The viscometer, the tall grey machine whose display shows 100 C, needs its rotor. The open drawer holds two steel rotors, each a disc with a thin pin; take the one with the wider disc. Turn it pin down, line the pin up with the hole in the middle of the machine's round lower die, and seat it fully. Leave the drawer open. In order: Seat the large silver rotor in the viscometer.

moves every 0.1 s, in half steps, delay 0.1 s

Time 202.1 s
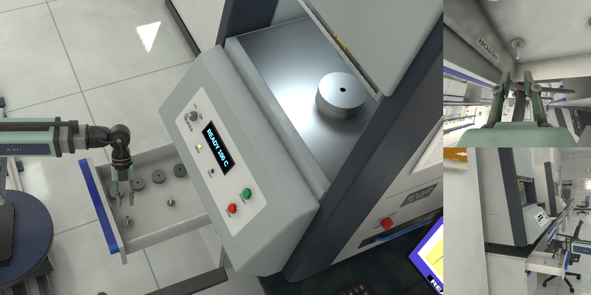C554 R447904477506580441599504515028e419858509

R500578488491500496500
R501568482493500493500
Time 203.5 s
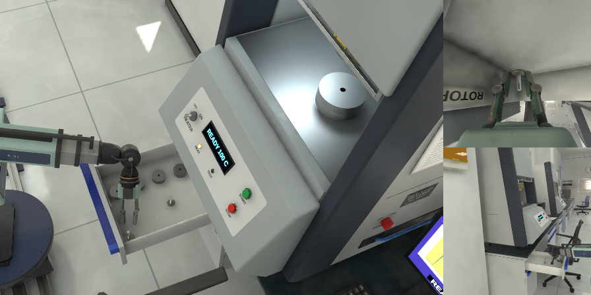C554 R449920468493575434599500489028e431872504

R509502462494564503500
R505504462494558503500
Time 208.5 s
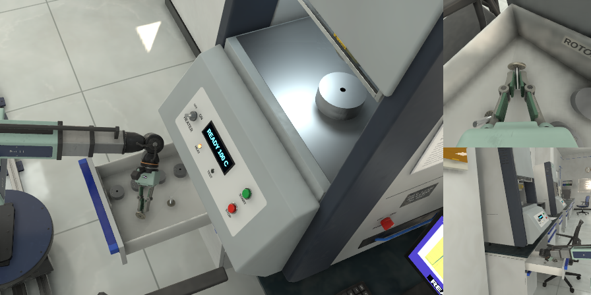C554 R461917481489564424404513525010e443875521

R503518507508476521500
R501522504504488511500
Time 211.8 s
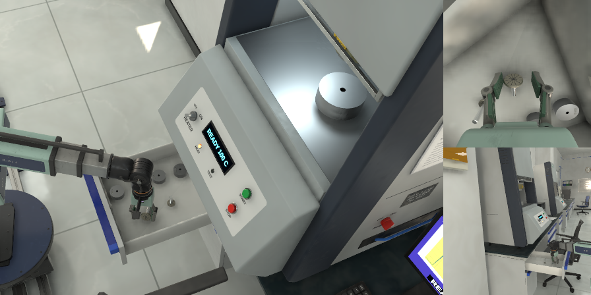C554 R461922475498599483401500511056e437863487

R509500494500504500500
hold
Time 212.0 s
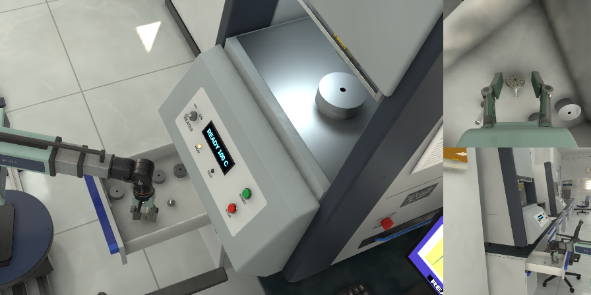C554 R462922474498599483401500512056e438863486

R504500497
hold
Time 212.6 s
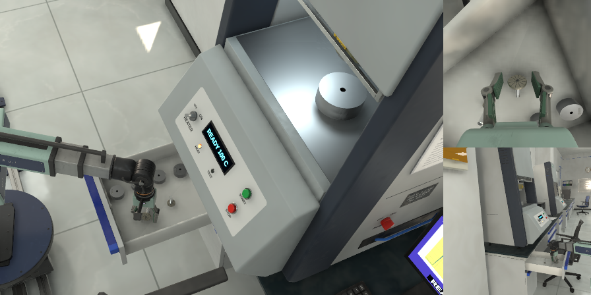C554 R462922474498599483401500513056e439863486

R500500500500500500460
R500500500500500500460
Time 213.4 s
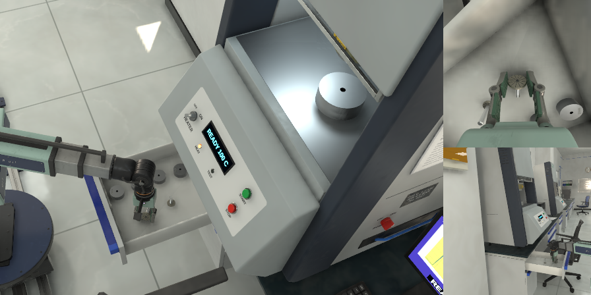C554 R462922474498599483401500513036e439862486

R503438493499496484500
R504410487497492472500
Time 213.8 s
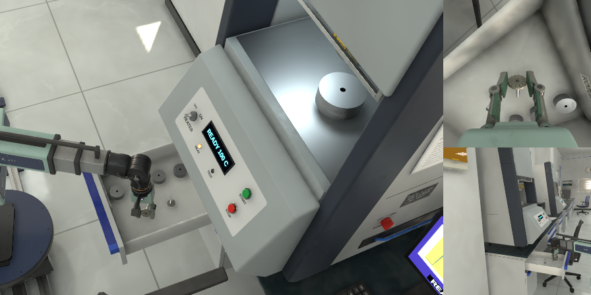C554 R463910472510598482401512510036e431851485

R507356474490482445500
R511350471488480447500
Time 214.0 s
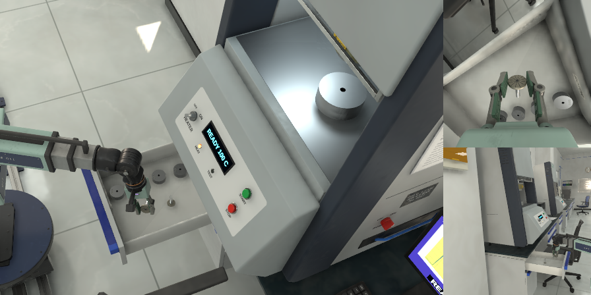C554 R464898470525595481404527504036e422842485

R514348469487480454500
R520348468487480466500
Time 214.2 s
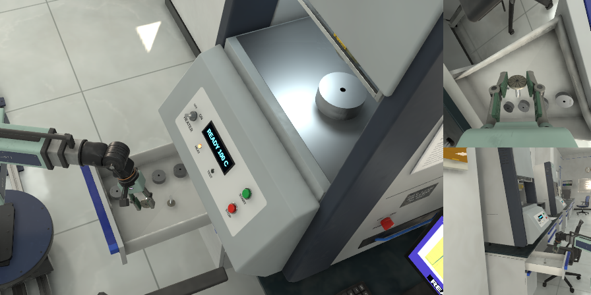C554 R464884468541589480409542498036e415835483

R526348465487480476500
R529350462490478488500
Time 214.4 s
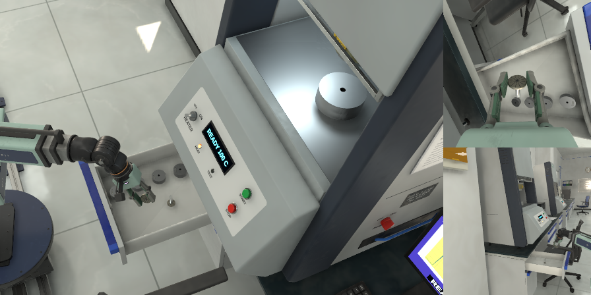C554 R466871465551584480414550491036e413826481

R534352463489476496500
R536354465491474504500
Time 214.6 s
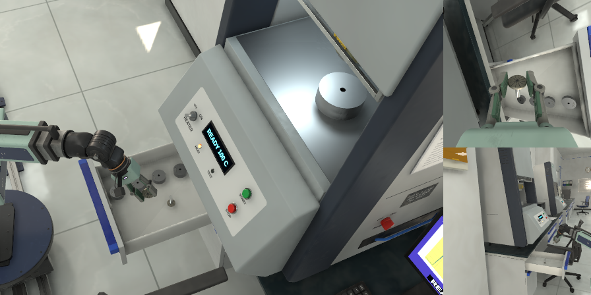C554 R469858462555581480417552483036e415816477

R541356468491472506500
R546356475489470504500
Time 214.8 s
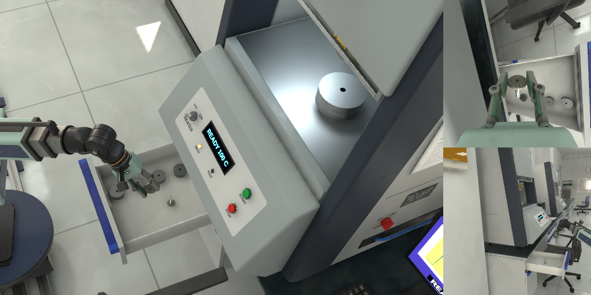C554 R472845459555581482418551475036e419805474

R554360484486468503500
R563362498482468503500
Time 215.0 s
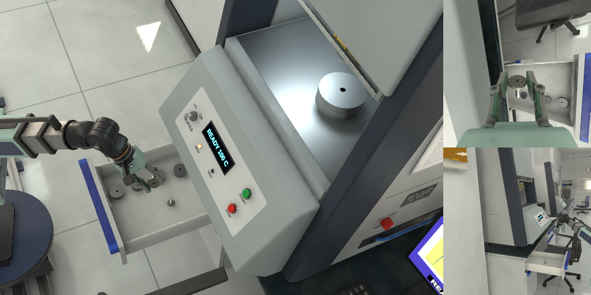C554 R476832456556582485420549466036e423794471

R571366507478468502500
R579368518476468501500
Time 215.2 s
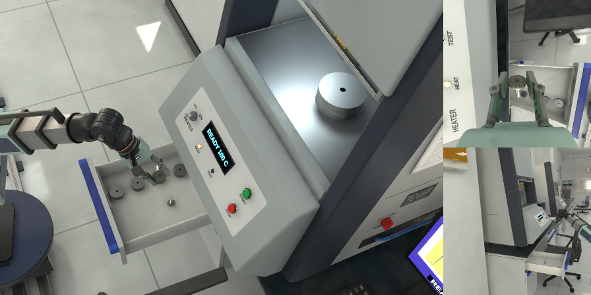C554 R481820456556581486423546455036e430783470

R582370523473468499500
R584372527473468499500
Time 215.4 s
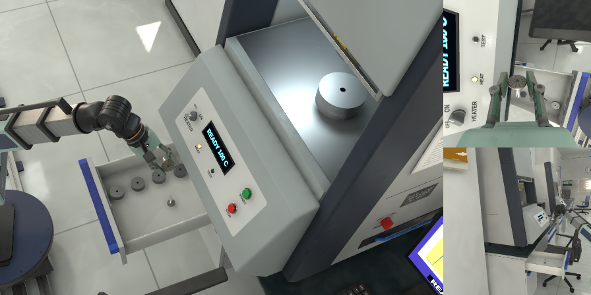C554 R488808458558580485428542445036e436773472

R584372527473468499500
R584372527474468501500
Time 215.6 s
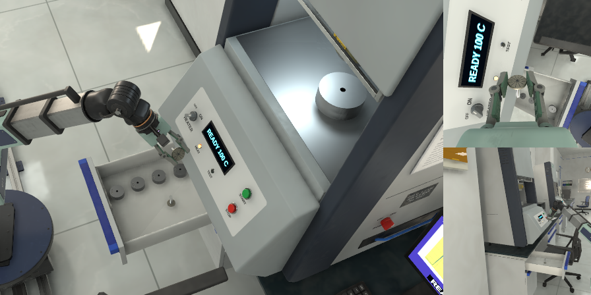C554 R496797461559579484434537434036e443763474

R584372527474470501500
R583372527474470503500
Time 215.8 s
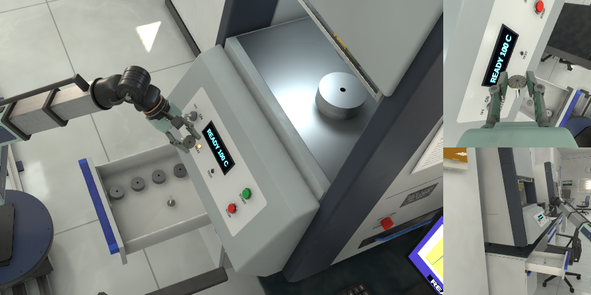C554 R503786463561578484441531425036e450753477

R584372527474472501500
R587376530473474497500
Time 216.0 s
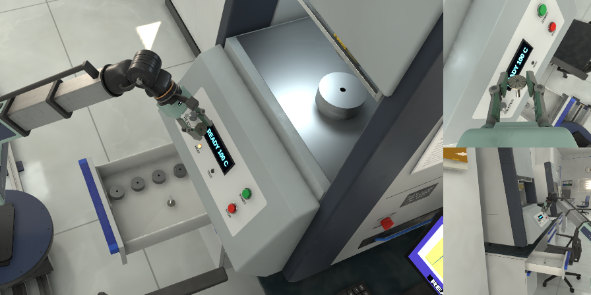C554 R510774465561577483448524418036e457743479

R594384533472478491500
R601396538472482481500
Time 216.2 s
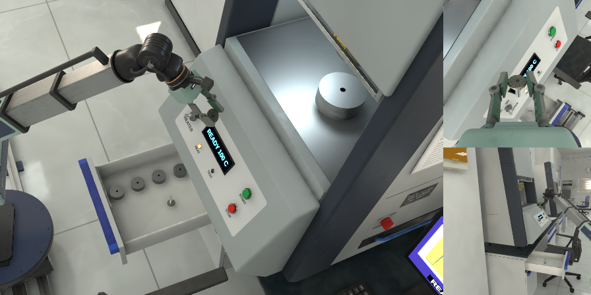C554 R518763468563575482454517413036e464734482

R610408542470488471500
R619424549470492459500
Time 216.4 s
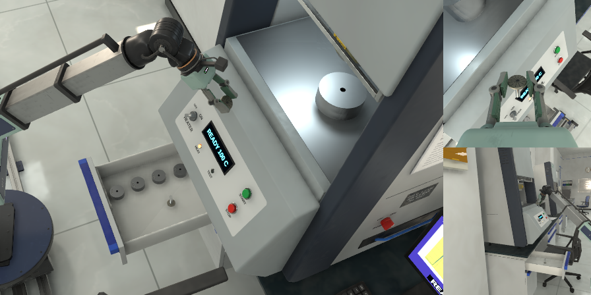C554 R527754472569570479460512409036e470729487

R626434553468494449500
R627442557469494443500
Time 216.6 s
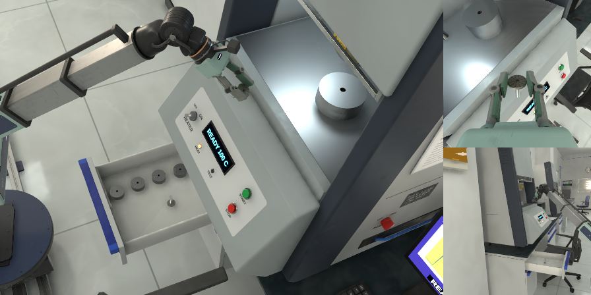C554 R538748476577558475463508407036e476730493

R625446558469492443500
R610454552472492450500
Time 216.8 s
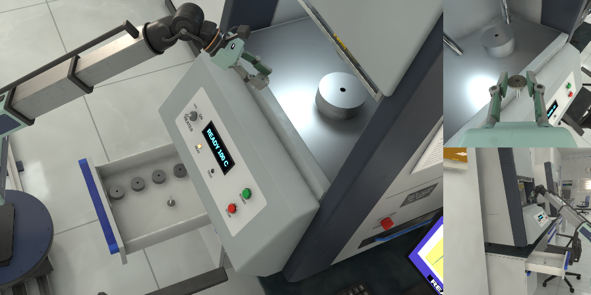C554 R549742481586542471466505406036e481734499

R590462544478492457500
R565474530484492468500
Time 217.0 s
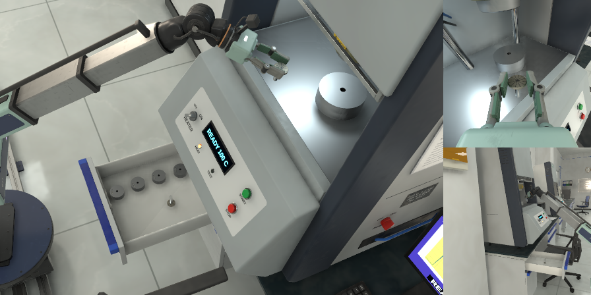C554 R559738486592526470469502405036e487738503

R543482520490494480500
R523492512494496489500
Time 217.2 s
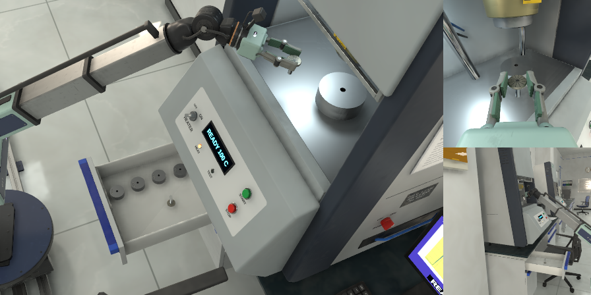C554 R565736488595516472471500404036e490740504

hold
hold
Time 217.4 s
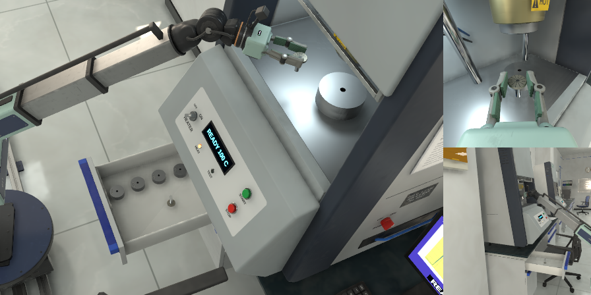C554 R567735490595513472472500404036e491741505

hold
hold
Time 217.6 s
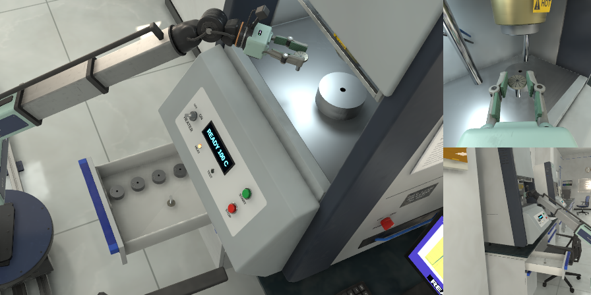C554 R567735490595513472472500404036e491741505

hold
R500498498
R502498498
hold
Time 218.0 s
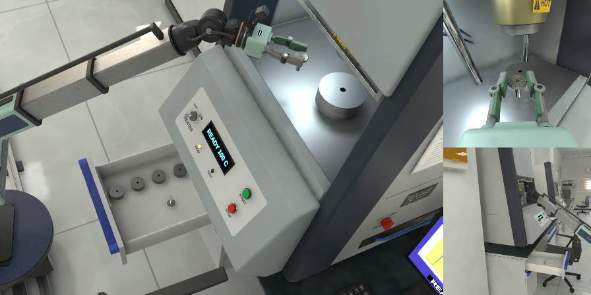C554 R567735489595513472472500404036e491741504

hold
hold
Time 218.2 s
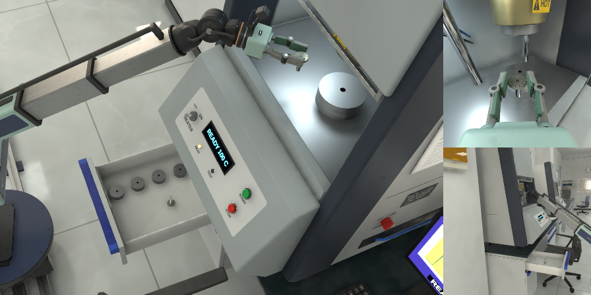C554 R567735489595513472472500404036e491741504

R509502496
R521502492
R541504482
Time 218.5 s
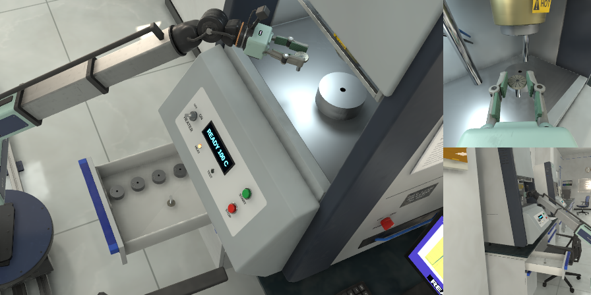C554 R568735489595513472472500404036e493741504

R560506474
R578508469
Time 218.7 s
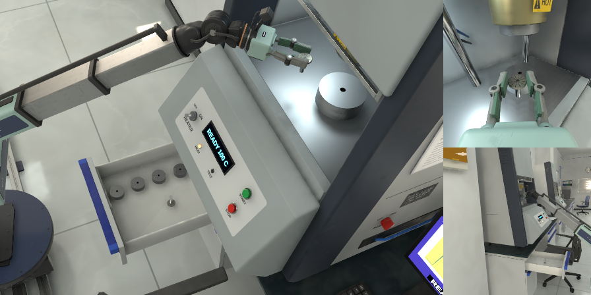C554 R571736487595513472472500404036e497741502

R587510465
R587508465
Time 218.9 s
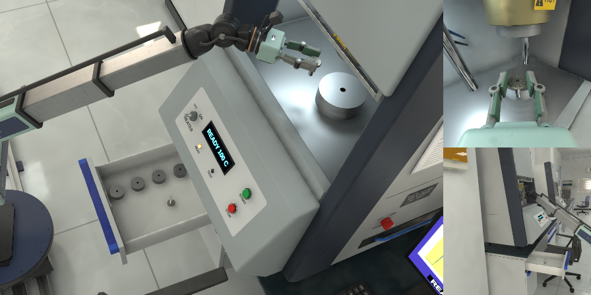C554 R579737485595513472472500404036e505742500

R580508469
R567510475
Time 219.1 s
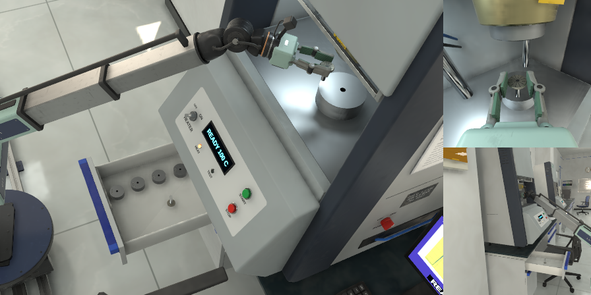C554 R586737482595513472472500404036e512742497

R554508482
R534504487
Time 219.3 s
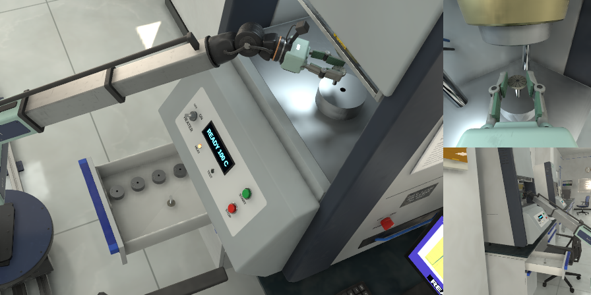C554 R592738480595513472472500404036e517743495

R521502492
R509502496
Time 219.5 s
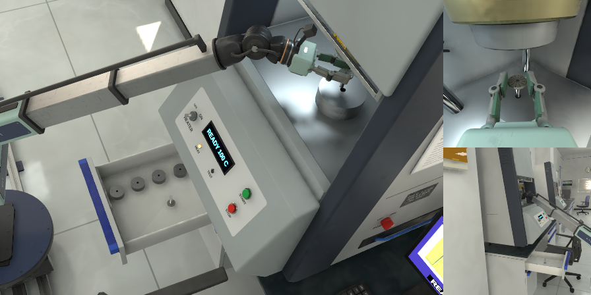C554 R595739479595513472472500404036e519743495

hold
hold
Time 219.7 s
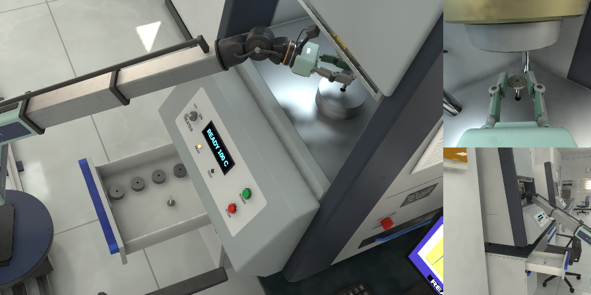C554 R596739478595513472472500404036e520743495

R500500500
hold
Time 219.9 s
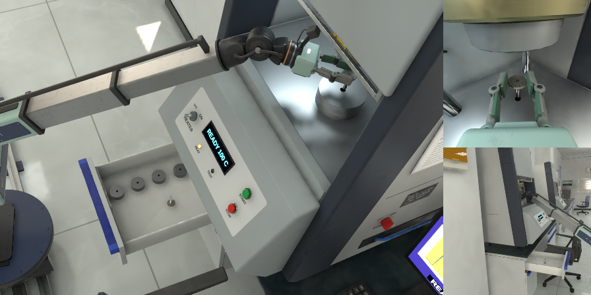C554 R596739478595513472472500404036e520743495

hold
R500504500
R498510502
R498514502
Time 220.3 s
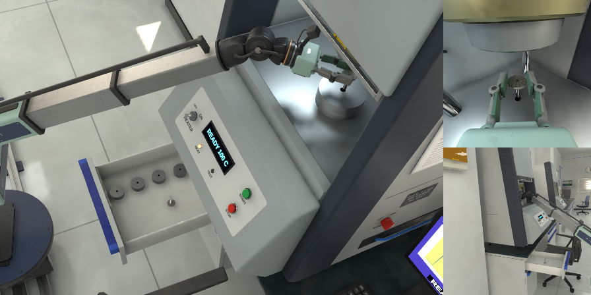C554 R596739478595513472472500404036e520744495

R498514500
R500512500
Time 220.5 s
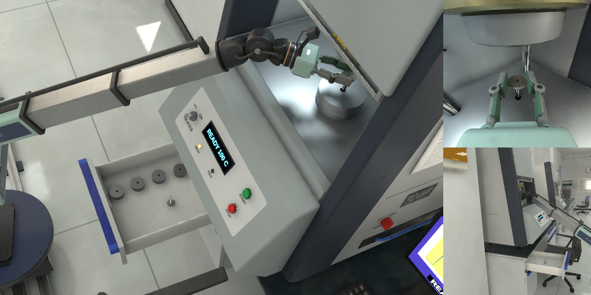C554 R596740479595513472472500404036e520745495

R500512500
R500514500
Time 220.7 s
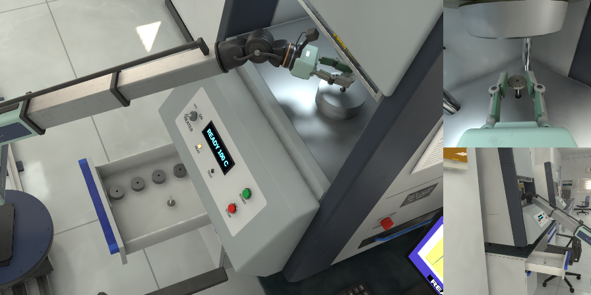C554 R596742478595513472472500404036e520746495

R500514500
R500514500
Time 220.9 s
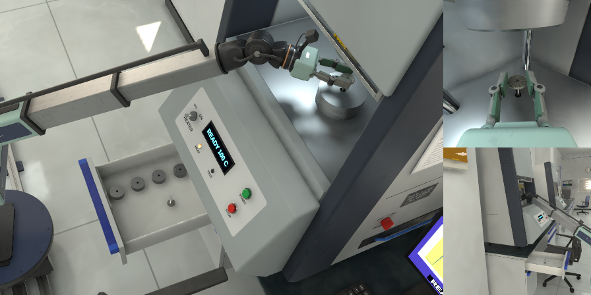C554 R596743478595513472472500404036e519747495

R500512500
R498512500
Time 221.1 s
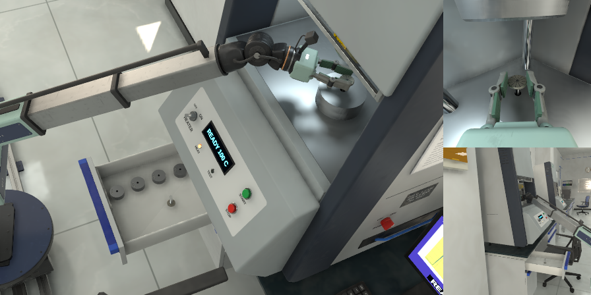C554 R596744478595513472472500404036e519748495

R498512500
R500514500
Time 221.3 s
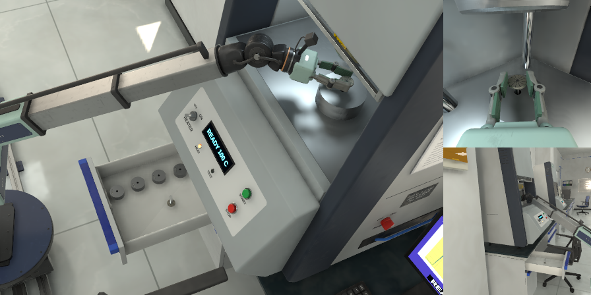C554 R596745478595513472472500404036e519749495

R500514500
R500514500
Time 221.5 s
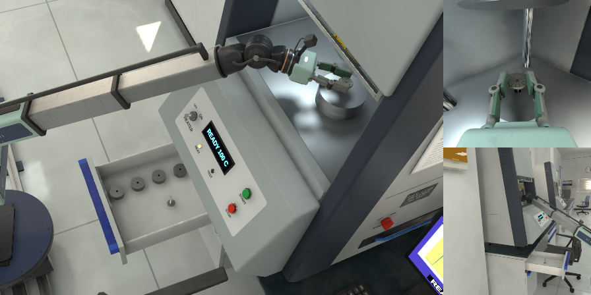C554 R596747479595513472472500404036e519751495

R500514500
R500514500
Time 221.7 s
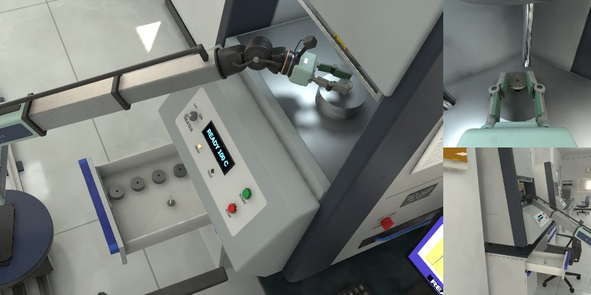C554 R596748479595513472472500404036e519752495

R500514500
R500514500
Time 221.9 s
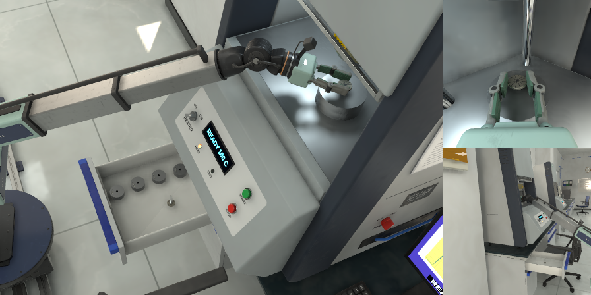C554 R596749479595513472472500404036e519753495

R500514500
R500514500
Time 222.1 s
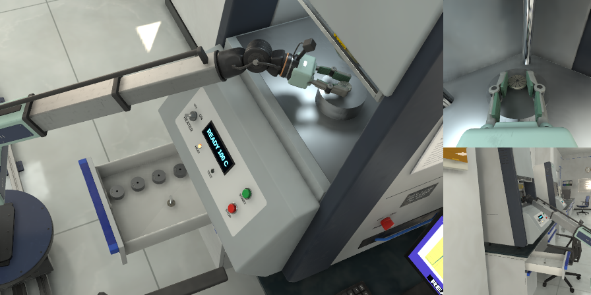C554 R596750479595513472472500404036e519754495

R500512500
R500512500500500500500
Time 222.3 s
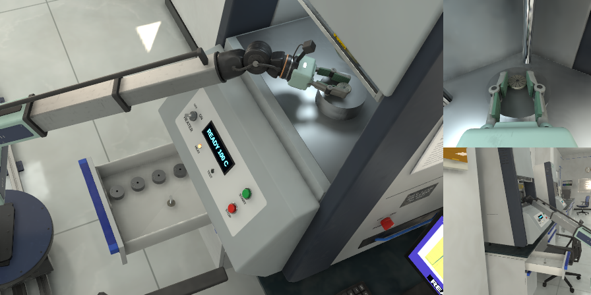C554 R596751479595512472472500404036e519755495

R500500500
hold
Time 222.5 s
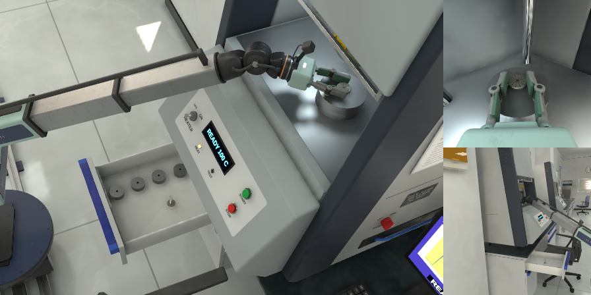C554 R596751479596511472472500404036e519755495

hold
hold
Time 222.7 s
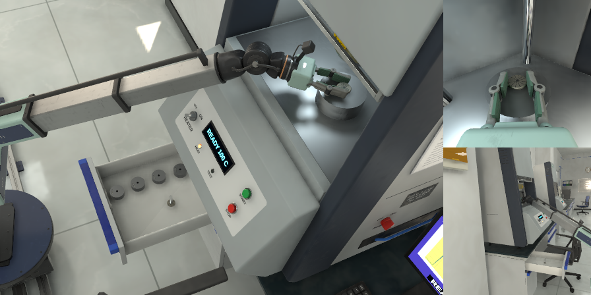C554 R596751479595512473472500404036e519755495

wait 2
R500500500500500500524
hold
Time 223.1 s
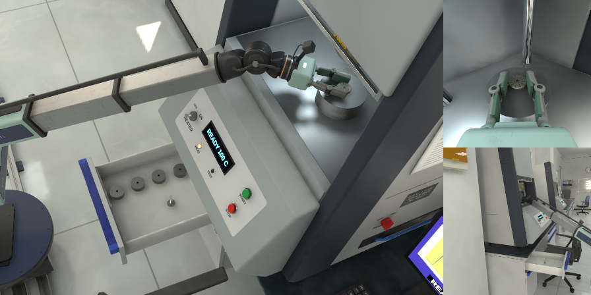C554 R596751479595512473472500404036e519755495

hold
hold
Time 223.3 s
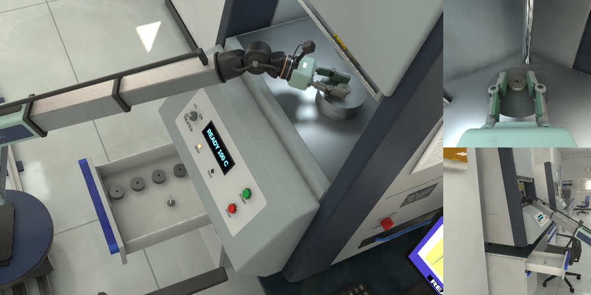C554 R596751479595512473472500404056e519755495

hold
hold
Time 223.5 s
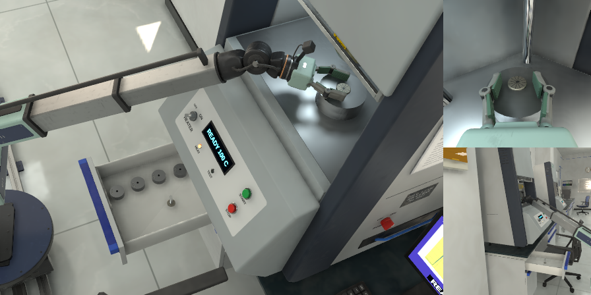C554 R596751479595512473472500404060e519755495

R498498500
R492496501
R479490506
R461484511
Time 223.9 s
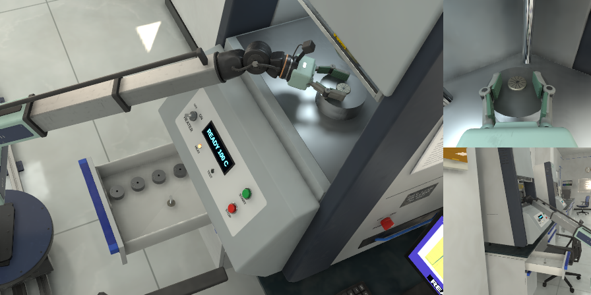C554 R595751479595512472472500404060e518754495

R442480517
R423476523
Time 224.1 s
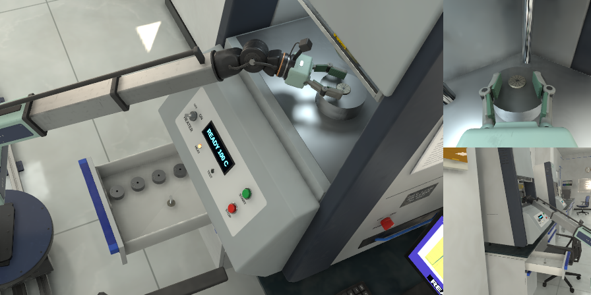C554 R592749480595512473472500404060e513753496

R408474528
R397470534
